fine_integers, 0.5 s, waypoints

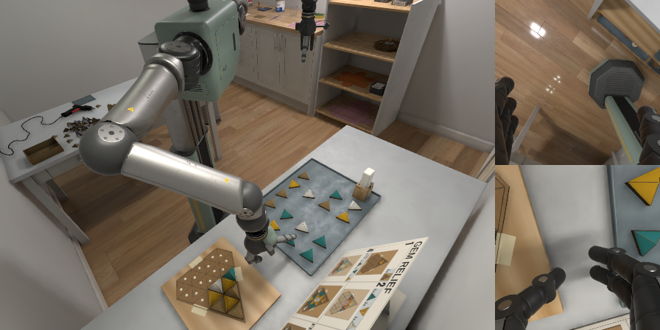R 361 -493 921, 8 13 -99, 62 77 15, 26, tips 0 -22 145, 23 21 147, 0 21 147, -23 101 130. L 367 422 1194, 0 0 -100, 0 -100 0, 126, tips 0 76 145, 23 -74 147, 0 -74 147, -23 -74 147. Base. Camera 465 -870 1653, -24 69 -68, 96 26 -7
36089,-49320,92097,10224,29310,2332,2550,0,-2218,14519,2303,2073,14699,0,2102,14691,-2303,10131,13041,36658,42221,119436,31413,10,-15,12610,0,7574,14486,2303,-7402,14656,0,-7402,14656,-2303,-7402,14656,0,0,0

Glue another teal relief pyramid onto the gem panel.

43928,-39516,90939,6404,30720,136,2603,0,-2253,14512,2303,2019,14690,0,2148,14688,-2303,10287,12891,36633,42254,119427,31397,9,-28,12610,0,7574,14486,2303,-7402,14656,0,-7402,14656,-2303,-7402,14656,4,11,2
